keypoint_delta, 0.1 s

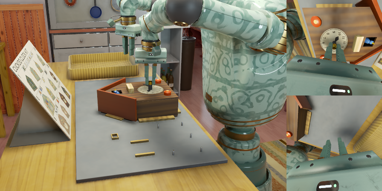R -65 301 1291, 0 100 1, -76 -1 65, 23. L 24 356 1056, -1 100 0, -100 -1 3, 13. Base. Camera 475, 0 36 93, 100 1 0

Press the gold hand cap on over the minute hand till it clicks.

R498500500501500500501500500 L500501500514501499489500500 B500500500
